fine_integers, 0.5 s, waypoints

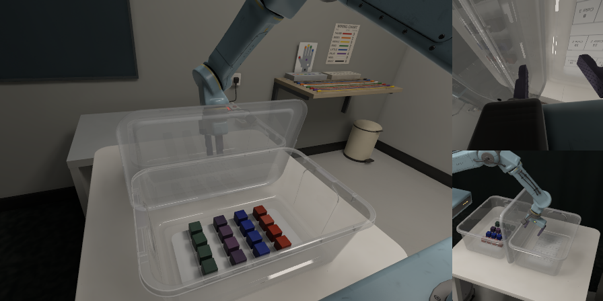R 585 92 130, -38 0 -92, 92 1 -38, 72. Base. Camera 100 298 441, 79 -37 -49, -39 -92 6
58479,9153,12966,-20011,-20126,3959,7199,0,0,0

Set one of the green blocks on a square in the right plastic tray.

58754,9374,15607,-20351,-19894,3922,3599,0,-4,0
